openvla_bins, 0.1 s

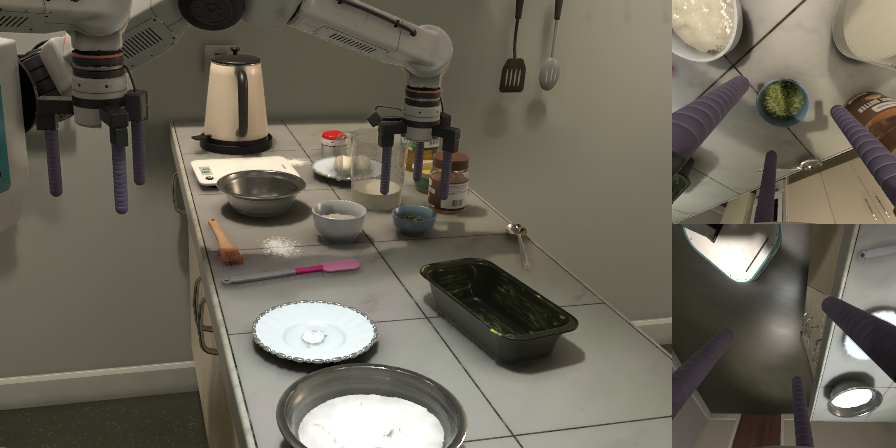R -308 -46 1111, -4 93 36, 48 -30 82, 116. L 147 -71 1539, -4 93 36, 15 -35 92, 108. Camera 578, 4 -93 -36

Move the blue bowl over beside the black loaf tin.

128 128 128 128 128 128 255 129 137 131 128 128 128 237
